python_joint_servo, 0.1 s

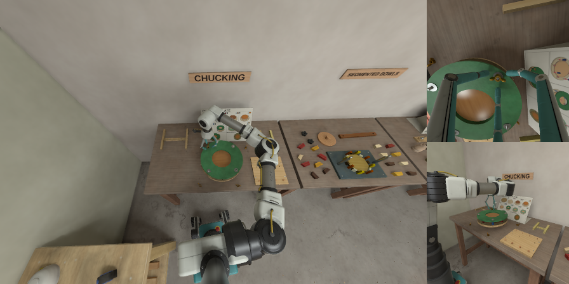R joints 88 27 -79 75 -97 98 -85, 611 -69 112, 0 0 -100, 67 -74 0, 47, tips 0 -30 199, 26 15 199, -26 15 200. Torso joints 331. Base. Head -10 58. Camera 90 -18 1007, 52 -9 -85, -17 -98 0
arm.servo_j([1.540, 0.470, -1.373, 1.310, -1.688, 1.704, -1.485])
arm.gripper.move(0.047)
arm.move_thumb(0.000, -0.030, 0.199)
arm.move_index(0.026, 0.015, 0.199)
arm.move_middle(-0.026, 0.015, 0.200)
torso.move(0.331)
base.move(0.000, 0.000, 0.000)
head.move(-0.174, 1.012)

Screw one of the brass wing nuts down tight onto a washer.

arm.servo_j([1.550, 0.471, -1.391, 1.306, -1.675, 1.694, -2.105])
head.move(-0.173, 1.012)
